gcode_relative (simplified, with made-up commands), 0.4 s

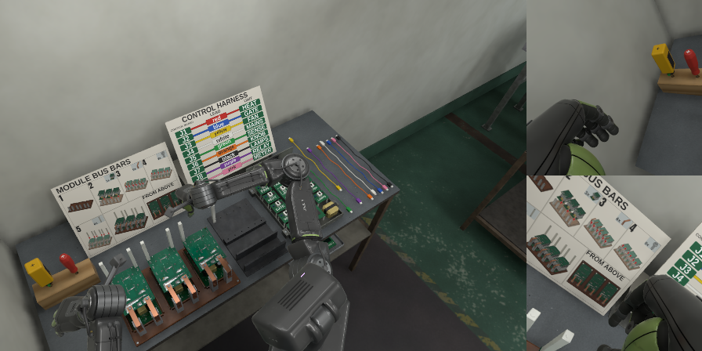R 485 -365 245, 2 0 -100, 78 -63 2, 12, tips 15 28 125, 15 66 125, 6 43 74, -10 40 66, -21 39 60. L 538 80 381, 0 0 -100, -99 -14 0, 65, tips 15 -6 124, 21 -87 125, 4 -87 125, -13 -87 122, -28 -90 109. Base. Camera 92 278 1339, 13 -62 -78, -96 -27 5

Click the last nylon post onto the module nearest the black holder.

T1 G91 G1 X-26.1 Y-83.2 Z-36.9 A0.4 B0.9 C-0.6 S11.8
T2 G91 G1 X0.0 Y-0.9 Z0.0 A0.0 B0.0 C0.0 S65.8
